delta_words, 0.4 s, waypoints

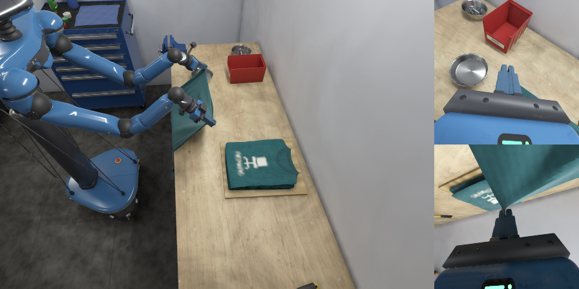R 3 900 778, 72 68 -11, 14 0 99, 2. L -50 901 1213, 68 60 42, 55 -4 -83, 2. Base. Camera 1991, 2 81 58, 100 -3 0

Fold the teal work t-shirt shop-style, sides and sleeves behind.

R right 0 tipaway 0 open 1 L right 0 tipaway 0 close 2 B549499501
